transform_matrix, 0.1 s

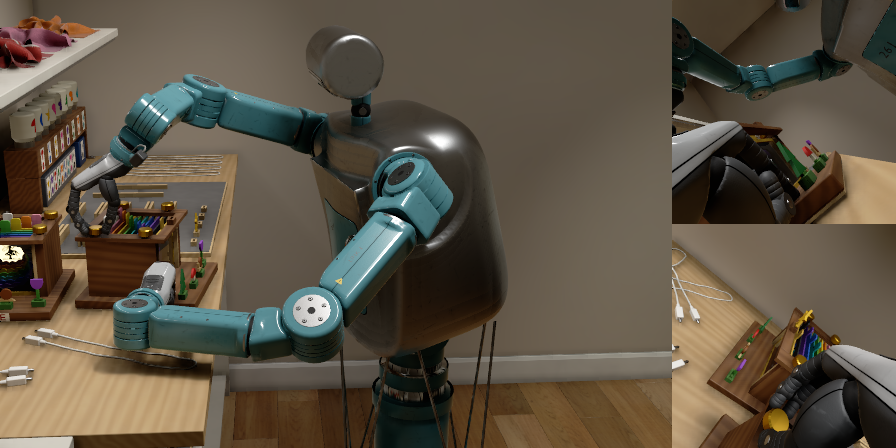R 626 2 153, 0 0 -100, 92 -39 0, 22, tips 16 30 124, 24 66 125, 6 67 125. L 511 66 28, -24 -73 -64, 20 60 -77, 0, tips 21 -44 81, 17 -51 125, 6 -44 75. Base. Camera 705 1598 638, -30 -91 -30, -95 31 1
right matrix: 0.390 0.921 0.003 0.626 0.921 -0.390 -0.005 0.002 -0.003 0.005 -1.000 0.153; gripper: 0.022; thumb: 0.016 0.030 0.124; index: 0.024 0.066 0.125; middle: 0.006 0.067 0.125
left matrix: -0.950 0.197 -0.241 0.511 0.311 0.604 -0.734 0.066 0.001 -0.772 -0.635 0.028; gripper: 0.000; thumb: 0.021 -0.044 0.081; index: 0.017 -0.051 0.125; middle: 0.006 -0.044 0.075
base: 0.000 0.000 0.000

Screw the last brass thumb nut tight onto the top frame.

right matrix: -0.094 0.996 -0.003 0.627 0.996 0.094 0.002 0.001 0.002 -0.003 -1.000 0.153; gripper: 0.023; index: 0.024 0.067 0.125; middle: 0.006 0.068 0.125
left matrix: -0.951 0.197 -0.240 0.511 0.311 0.608 -0.731 0.066 0.002 -0.770 -0.639 0.026; index: 0.017 -0.051 0.124
